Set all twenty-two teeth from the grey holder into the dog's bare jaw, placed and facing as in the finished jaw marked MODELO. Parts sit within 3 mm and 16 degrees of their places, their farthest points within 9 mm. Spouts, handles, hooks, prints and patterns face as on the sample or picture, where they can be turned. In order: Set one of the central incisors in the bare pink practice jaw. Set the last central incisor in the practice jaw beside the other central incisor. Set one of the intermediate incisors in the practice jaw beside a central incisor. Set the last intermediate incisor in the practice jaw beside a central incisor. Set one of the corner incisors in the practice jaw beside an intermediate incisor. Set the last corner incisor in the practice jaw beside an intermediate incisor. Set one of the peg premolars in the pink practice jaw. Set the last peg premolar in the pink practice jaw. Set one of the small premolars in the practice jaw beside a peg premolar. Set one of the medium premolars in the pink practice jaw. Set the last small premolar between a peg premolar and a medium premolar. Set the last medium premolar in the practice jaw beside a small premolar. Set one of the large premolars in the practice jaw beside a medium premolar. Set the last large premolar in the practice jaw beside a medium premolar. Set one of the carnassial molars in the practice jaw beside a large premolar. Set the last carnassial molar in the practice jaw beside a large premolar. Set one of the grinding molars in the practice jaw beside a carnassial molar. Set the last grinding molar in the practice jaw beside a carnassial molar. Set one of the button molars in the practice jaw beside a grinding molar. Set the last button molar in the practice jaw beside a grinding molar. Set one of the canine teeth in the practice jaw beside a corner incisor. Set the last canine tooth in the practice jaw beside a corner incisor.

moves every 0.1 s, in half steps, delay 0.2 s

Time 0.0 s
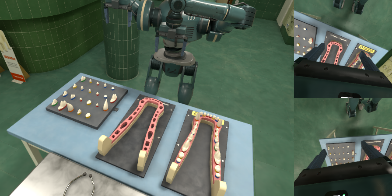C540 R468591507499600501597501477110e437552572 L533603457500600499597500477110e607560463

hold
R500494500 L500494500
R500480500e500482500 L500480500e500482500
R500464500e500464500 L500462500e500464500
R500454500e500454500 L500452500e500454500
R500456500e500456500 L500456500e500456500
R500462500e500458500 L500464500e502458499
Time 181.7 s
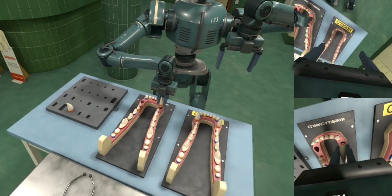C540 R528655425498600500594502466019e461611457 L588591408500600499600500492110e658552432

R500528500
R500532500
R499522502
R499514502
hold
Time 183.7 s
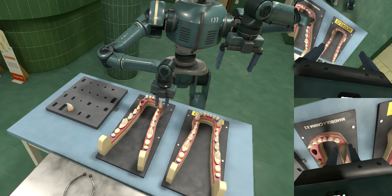C540 R528658425498600499594502466034e461613458 L588591408500600499600500492110e658552432

R487432499500510500500e486446488
R472450499500524500500e480458504
R448472499501544498500
R422486498501564498500
R409496497502576501500
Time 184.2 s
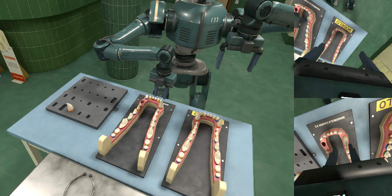C540 R522642425498600499587501450034e456602458 L588591408500600499600500492110e658552432

R408500496502578501500
R406502495500578500500
R405504496500578500500
R405506496500580500500
R405506496500578500500
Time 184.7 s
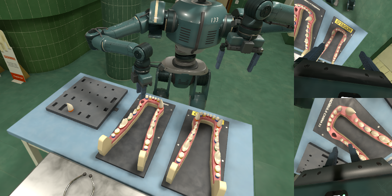C540 R499642424499600500539501408034e446599472 L588591408500600499600500492110e658552432

R405506496500578500500
R405508496502580501500
R405508496502580501500
R405510496499580502500
R408510496499578502500
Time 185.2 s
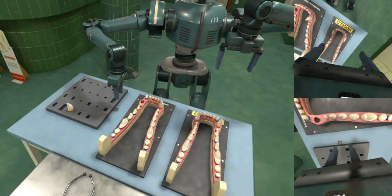C540 R471644423499600502459501409034e439593490 L588591408500600499600500492110e658552432

R405510496500578500500
R405512496500578500500
R405514496499578502500
R405514496502578501500
R406514495502578501500
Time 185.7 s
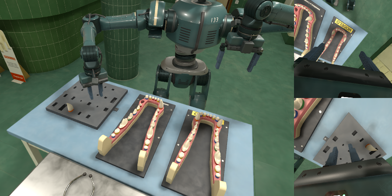C540 R449647422500600501412501453034e437590496 L588591408500600499600500492110e658552432

R408518496499578502500
R409522497499576502500
R425526498500562500500
R445530496500546500500
R470532498500524503500
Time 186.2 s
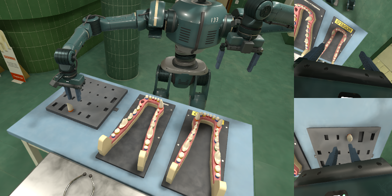C540 R424651422501600502403500522034e437591496 L588591408500600499600500492110e658552432

R493530499
R500518500
R500506500
hold
hold
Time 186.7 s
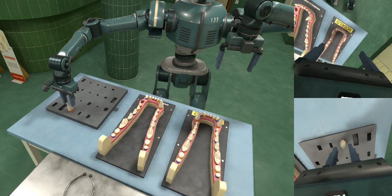C540 R419658421500600502407499537034e438594493 L588591408500600499600500492110e658552432

R500516500
R500532500
R502540501
R501538498
R501528498
R500518500
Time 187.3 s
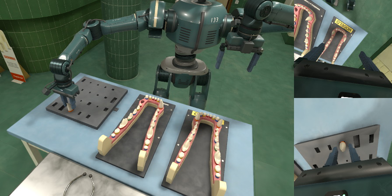C540 R419665421500600502407499537034e439596492 L588591408500600499600500492110e658552432

R499510502
R500504500
hold
R501500498500500500466
hold
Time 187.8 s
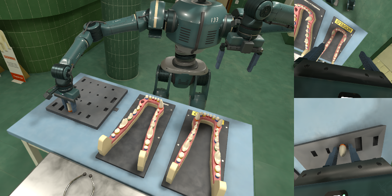C540 R419668421500600502407499537034e439597491 L588591408500600499600500492110e658552432

hold
hold
hold
hold
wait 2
R500496500
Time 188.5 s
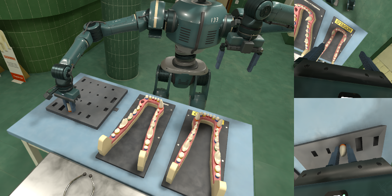C540 R419668421500600502407499537020e439597491 L588591408500600499600500492110e658552432

R500484500
R502470501
R510460504
R526454504
R557460508
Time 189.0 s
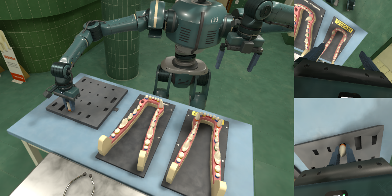C540 R420664421500600502407499537019e438595493 L588591408500600499600500492110e658552432

R587470513
R606480519501502498500
R610482520
R612486518
R613490517
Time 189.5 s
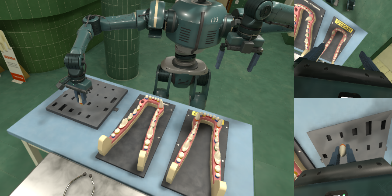C540 R436656424499600501407499537019e437591498 L588591408500600499600500492110e658552432

R613492517498502499500
R613492517
R613494517501502498500
R613494517e509520460
R612496518
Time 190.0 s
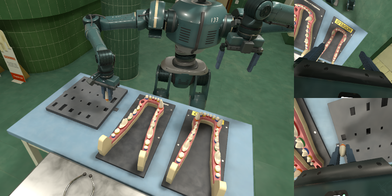C540 R469653429499600500408499538019e438593496 L588591408500600499600500492110e658552432

R610500517
R606504516500502500500
R593506515
R565512511
R536514505
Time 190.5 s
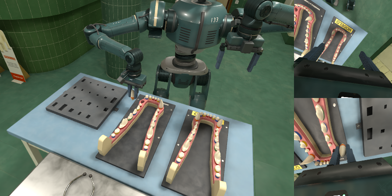C540 R495652433498600500408498539019e441600485 L588591408500600499600500492110e658552432

R514510502
hold
hold
hold
R497510500
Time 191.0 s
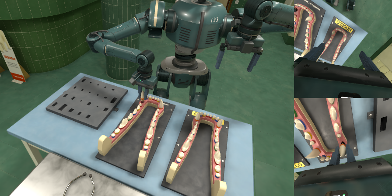C540 R505655434498600500408498540019e445605479 L588591408500600499600500492110e658552432

R497520500
R500530500
R501532498
R500522500501500498500
hold
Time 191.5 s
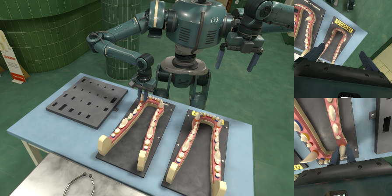C540 R505660434498600500408498540019e445606479 L588591408500600499600500492110e658552432

hold
R499506502
R499508502
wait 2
R499504502
R499500502500500500515
hold
R500498500
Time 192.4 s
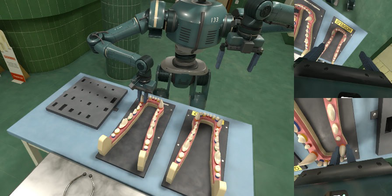C540 R505661434499600500408499540020e445607480 L588591408500600499600500492110e658552432

hold
hold
R500488500
R500472500
R500448500
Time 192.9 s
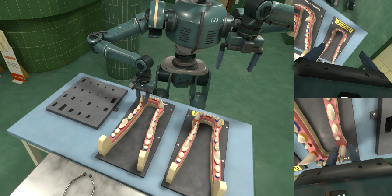C540 R505660434498600500408499540034e445607480 L588591408500600499600500492110e658552432

R500426500500500500540
R497410500500500500540
R492404501500500500540
R473406500500500500540
R452416503503500500540
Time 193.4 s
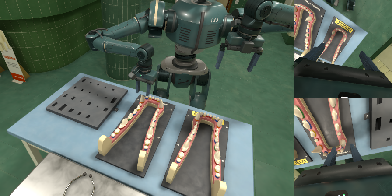C540 R504645434499600500408499540047e444602478 L588591408500600499600500492110e658552432

R428434506503500500540
R413456508500500500536
R411474510
R418486508
R441494504
